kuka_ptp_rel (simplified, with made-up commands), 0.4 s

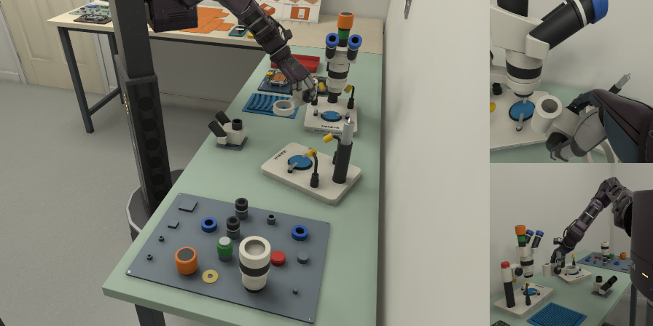R joints 25 111 -65 134 27 -55 141, 315 -449 141, 28 11 -96, 34 -94 -1, 66, tips 13 0 105, 20 79 105, 5 79 105, -8 36 47, -19 35 42. Torso joints 692. Base. Camera -270 -1376 651, 32 74 -59, 92 -39 0

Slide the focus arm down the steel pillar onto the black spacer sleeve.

PTP_REL {A1 0.23, A2 8.91, A3 4.64, A4 -5.83, A5 17.41, A6 0.75, A7 -1.94}
GRIP(51.1)
SET_torso({t1 1.1})
